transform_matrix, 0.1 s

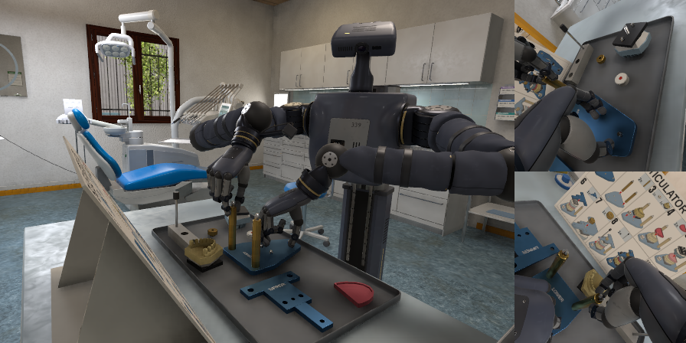R 553 -61 113, 0 0 -100, 100 8 0, 7, tips 15 30 124, 15 61 125, 7 44 75, -10 40 66, -21 39 60. L 468 9 32, 0 0 -100, -49 87 0, 40, tips 15 -19 124, 24 -74 125, 6 -75 125, -9 -40 66, -22 -39 59. Camera 1031 389 330, -76 -61 -20, -63 77 3
right matrix: -0.079 0.997 -0.001 0.553 0.997 0.079 -0.001 -0.061 -0.001 -0.001 -1.000 0.113; gripper: 0.007; thumb: 0.015 0.030 0.124; index: 0.015 0.061 0.125; middle: 0.007 0.044 0.075; ring: -0.010 0.040 0.066; little: -0.021 0.039 0.060
left matrix: -0.873 -0.488 0.005 0.468 -0.488 0.873 0.000 0.009 -0.004 -0.002 -1.000 0.032; gripper: 0.040; thumb: 0.015 -0.019 0.124; index: 0.024 -0.074 0.125; middle: 0.006 -0.075 0.125; ring: -0.009 -0.040 0.066; little: -0.022 -0.039 0.059

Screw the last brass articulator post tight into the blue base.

right matrix: -0.079 0.997 -0.002 0.555 0.997 0.079 -0.001 -0.062 0.000 -0.002 -1.000 0.112; gripper: 0.006; index: 0.016 0.057 0.125
left matrix: -0.871 -0.490 0.001 0.468 -0.490 0.871 -0.002 0.010 0.000 -0.002 -1.000 0.021; gripper: 0.038; thumb: 0.016 -0.021 0.125; index: 0.024 -0.075 0.125; middle: 0.006 -0.074 0.125
